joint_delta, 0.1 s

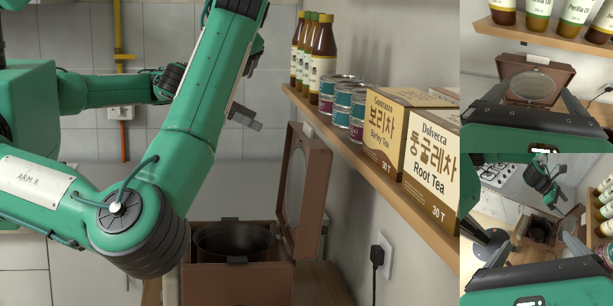R joints 83 39 -43 103 -61 91 -50, 512 -107 629, -8 73 -68, 85 40 33, 110. L joints 83 46 -74 130 31 -90 77, 608 169 494, 89 0 -45, 0 -100 -1, 110. Torso joints 780. Camera 455 -1078 788, 7 95 -29, 100 -7 2

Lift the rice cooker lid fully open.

R498501499501499499499500 L510504523544562447511500 T502
